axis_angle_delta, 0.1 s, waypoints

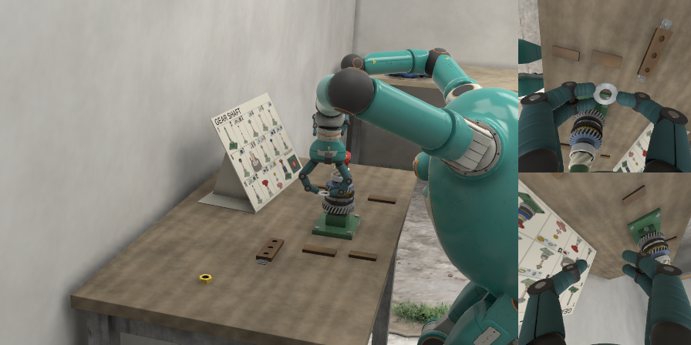R 481 -228 206, 19 57 -80, -88 45 11, 50, tips 0 -34 145, 12 33 146, -12 34 147. L 391 158 151, -1 1 -100, 98 19 0, 26, tips 0 24 129, 12 -19 131, -12 -19 131. Camera 60 1807 766, 28 -91 -32, -95 -30 3

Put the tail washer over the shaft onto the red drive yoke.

right position: 0.0 0.0 0.0; rotation: 0.09 -0.32 0.94 0.9; gripper: 5.1; thumb: 0.0 0.0 0.0; index: 0.0 0.1 0.0; middle: 0.0 0.0 0.0
left position: -0.4 -5.2 5.0; rotation: -0.94 0.29 0.20 0.6; gripper: 1.1; thumb: 0.0 -0.3 -0.2; index: 0.0 0.3 -0.1; middle: 0.0 0.2 -0.1
